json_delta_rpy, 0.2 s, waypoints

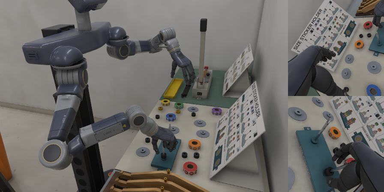R 435 -156 65, 1 0 -100, 77 64 1, 41, tips 15 18 124, 24 74 125, 6 74 125, -10 40 59, -21 39 54. L 435 170 259, 0 0 -100, -82 57 0, 96, tips 15 12 123, 21 -106 124, 4 -106 125, -13 -107 122, -28 -104 102. Base. Camera 637 -875 697, -32 83 -45, 94 34 -5

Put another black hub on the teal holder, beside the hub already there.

{"right": {"position": {"x": -0.4, "y": -0.1, "z": 38.5}, "rotation": {"roll": 0.0, "pitch": 0.1, "yaw": 0.0}, "grip": 0.46, "thumb": {"thumb_x": 0.4, "thumb_y": -1.7, "thumb_z": 0.0}, "index": {"index_x": 0.2, "index_y": 2.0, "index_z": -0.1}, "middle": {"middle_x": 0.0, "middle_y": 1.5, "middle_z": -0.1}, "ring": {"ring_x": -0.6, "ring_y": 0.3, "ring_z": 3.0}, "little": {"little_x": 0.4, "little_y": 0.3, "little_z": 2.4}}, "left": {"position": {"x": -0.2, "y": 0.1, "z": 0.0}}, "base": {"forward": -0.2, "left": 0.2, "turn_left": 0.0}}
